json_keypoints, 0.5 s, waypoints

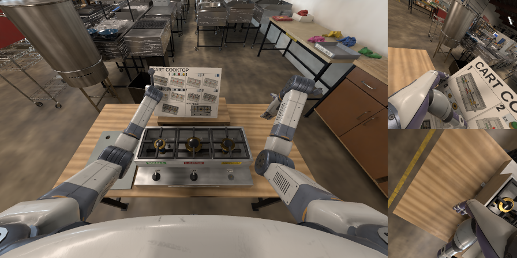R 668 -419 1042, 84 -3 -54, -54 2 -84, 96, tips 15 -12 123, 21 106 124, 4 107 125, -12 107 122, -28 104 102. L 816 213 1052, 80 -37 -47, -33 -93 17, 96, tips 15 12 123, 21 -107 123, 4 -106 125, -13 -107 121, -28 -104 102. Base. Head 0 52. Camera 125 0 1523, 62 0 -79, 0 -100 0
{"right": {"points": [566.3, -415.2, 1106.4, 698.6, -419.8, 1090.9, 636.4, -417.3, 993.0], "thumb": [15.0, -12.1, 122.8], "index": [20.8, 105.9, 124.1], "middle": [4.1, 106.5, 125.4], "ring": [-12.5, 106.7, 121.6], "little": [-27.9, 104.1, 101.7]}, "left": {"points": [719.6, 257.3, 1108.4, 796.9, 159.0, 1062.3, 834.9, 266.8, 1042.2], "thumb": [15.0, 12.1, 122.9], "index": [21.0, -107.4, 123.3], "middle": [4.3, -105.9, 125.1], "ring": [-12.7, -106.9, 121.3], "little": [-28.1, -104.2, 102.3]}, "base": [0.0, 0.0, 0.000], "head": [0.001, 0.906]}

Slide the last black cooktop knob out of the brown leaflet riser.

{"right": {"points": [566.3, -415.5, 1106.3, 698.6, -420.0, 1090.8, 636.4, -417.6, 993.0], "thumb": [15.0, -11.8, 123.0], "index": [20.7, 105.6, 124.5], "middle": [4.2, 107.0, 125.0], "ring": [-12.8, 106.9, 121.8], "little": [-28.1, 104.5, 102.0]}, "left": {"points": [718.3, 227.8, 1108.4, 795.6, 129.5, 1062.3, 833.6, 237.2, 1042.1], "thumb": [15.0, 12.2, 122.9], "index": [21.0, -104.8, 124.4], "middle": [4.3, -106.1, 125.1], "ring": [-12.9, -106.7, 122.1], "little": [-28.6, -104.7, 101.6]}, "base": [0.0, 0.1, 0.000]}
